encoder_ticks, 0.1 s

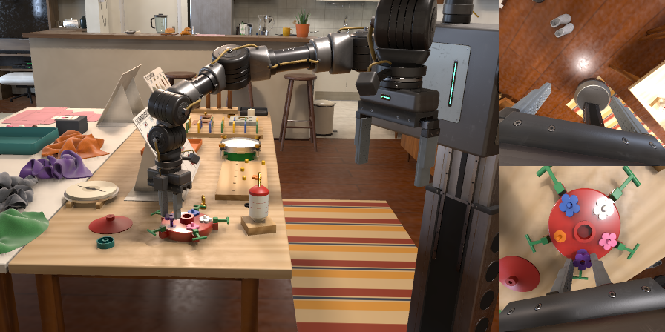R joints 84 29 -108 55 -69 8 90, 634 -350 70, -1 0 -100, -46 89 0, 32. L joints 125 32 -113 97 -84 28 149, 544 296 369, 0 0 -100, 0 -100 0, 110. Torso joints 790. Base. Camera 1104 793 597, -50 -81 -31, -85 52 2
3002,2383,820,2676,1260,2138,3076,32,3469,2417,764,3146,1087,2363,3749,110,790,0,0,2048

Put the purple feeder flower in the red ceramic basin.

2999,2384,820,2676,1263,2135,3076,0,3469,2418,764,3146,1087,2363,3747,110,790,0,0,2048
